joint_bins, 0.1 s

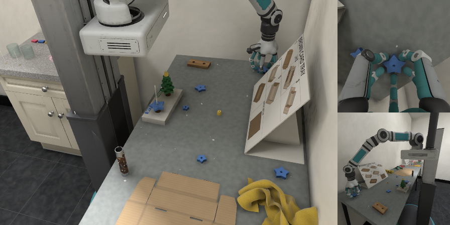R joints -41 82 56 0 42 -35, 554 434 820, 0 0 -100, 25 97 0, 50, tips 0 -33 146, 31 -10 146, 20 27 146, -20 27 146, -32 -10 146. Torso joints 867. Base. Camera 426 -829 1568, -21 74 -64, 97 22 -7

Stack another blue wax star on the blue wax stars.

128 128 128 128 128 128 71 128 131 128 125 129 128 126 126 128 129 126 128 130 129 128 128 128 128 128
